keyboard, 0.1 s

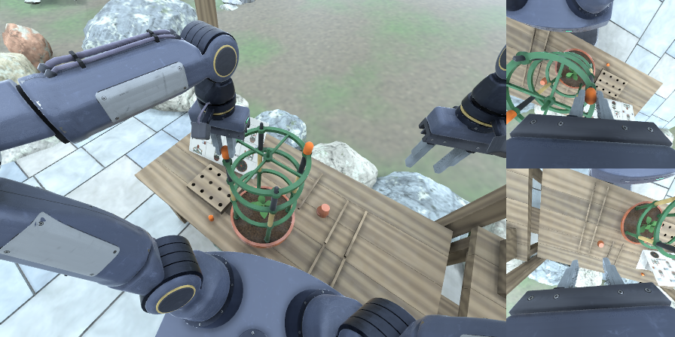R 365 345 260, 0 100 0, -96 0 28, 46. L -66 370 318, 0 100 0, -96 0 28, 21. Base. Camera 900, 0 81 58, 100 0 0

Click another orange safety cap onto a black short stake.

L> a1 f2 x21
